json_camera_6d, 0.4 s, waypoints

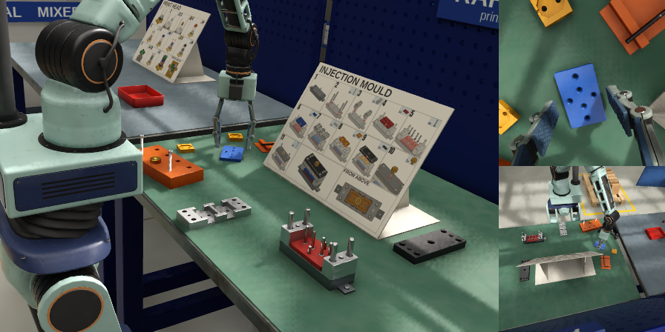R -43 -67 1463, -8 92 39, 99 10 -4, 70. Base. Camera 548, 8 -92 -39
{"arm": {"position": [-0.043, -0.067, 1.463], "rotation": [0.074, -0.381, 0.921, 0.994, 0.101, -0.038], "gripper": 0.070}, "base": [0.000, 0.000, 0.000]}

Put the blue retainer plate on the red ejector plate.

{"arm": {"position": [-0.044, -0.049, 1.470], "rotation": [0.077, -0.381, 0.921, 0.994, 0.099, -0.042], "gripper": 0.070}, "base": [0.000, 0.000, 0.000]}
